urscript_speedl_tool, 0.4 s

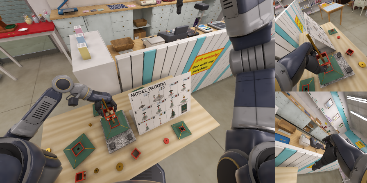R 147 82 515, 16 89 42, -10 -41 91, 72, tips 15 -12 123, 16 105 124, 6 44 75, -10 40 66, -22 39 60. L -146 473 234, 16 93 -32, -90 0 -44, 30, tips 15 -15 124, 15 -75 125, 6 -45 63, -10 -43 56, -22 -42 51. Base. Camera 680, 0 79 61, 100 0 0

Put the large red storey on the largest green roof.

speedl(in_tool([0.000, 0.000, 0.000, 0.00, 0.00, 0.00]), a=5) # right
rq_move(64) # right
set_thumb([0.000, 0.000, 0.000]) # right
set_index([0.000, 0.000, 0.000]) # right
set_middle([0.000, 0.000, 0.000]) # right
set_ring([0.000, 0.000, 0.000]) # right
set_little([0.000, 0.000, 0.000]) # right
speedl(in_tool([-0.061, -0.001, 0.165, 0.00, 0.00, 0.00]), a=5) # left
rq_move(215) # left
set_thumb([0.000, 0.000, 0.000]) # left
set_index([0.000, 0.000, 0.000]) # left
set_middle([0.000, 0.000, 0.000]) # left
set_ring([0.000, 0.000, 0.000]) # left
set_little([0.000, 0.000, 0.000]) # left
set_base([0.000, 0.000, 0.000])
